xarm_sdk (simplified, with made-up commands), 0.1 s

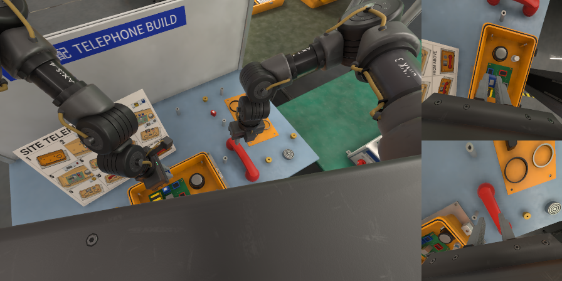R 399 -183 932, 0 1 -100, 9 -100 -1, 30. L 300 97 988, 9 -26 -96, -94 -33 0, 15. Base. Camera 111 -14 1559, 44 -7 -89, -17 -99 0
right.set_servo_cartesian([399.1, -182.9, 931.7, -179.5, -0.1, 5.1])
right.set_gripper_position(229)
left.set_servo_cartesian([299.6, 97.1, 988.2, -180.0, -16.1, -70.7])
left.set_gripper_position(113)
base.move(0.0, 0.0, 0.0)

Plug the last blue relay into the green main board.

right.set_servo_cartesian([400.0, -181.1, 931.8, -179.6, -0.1, 5.1])
left.set_servo_cartesian([295.9, 97.9, 923.0, -180.1, -16.5, -71.0])
left.set_gripper_position(53)
base.move(0.2, 0.0, 0.0)
